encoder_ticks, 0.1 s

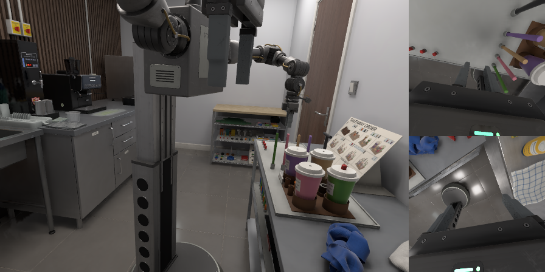R joints -9 124 11 117 -73 30 127, 371 -512 461, 0 0 -100, 0 -100 0, 110. L joints 98 62 -116 115 -72 -4 -24, 426 423 223, 0 0 -100, 25 -97 0, 32. Torso joints 902. Base. Camera 462 -822 463, -37 89 -27, 92 39 5
1944,3464,2173,3376,1216,2389,3498,110,3168,2756,730,3354,1234,2004,1771,32,902,0,0,2048

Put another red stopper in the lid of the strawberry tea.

1944,3464,2173,3376,1216,2389,3499,110,3158,2846,720,3341,1240,1987,1669,32,902,0,0,2048
